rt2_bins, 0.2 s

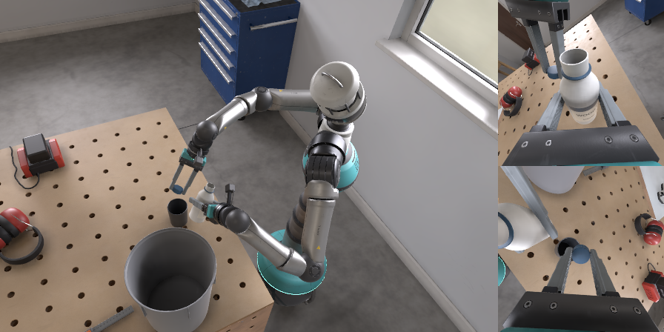R 466 280 1081, 26 52 -82, 91 15 39, 35. L 382 287 1062, 71 -47 -52, -70 -57 -43, 54. Camera 85 963 2094, 14 -64 -75, -95 -30 8

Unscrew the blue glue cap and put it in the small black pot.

0 131 132 108 145 165 76 254 128 128 128 128 128 128 112
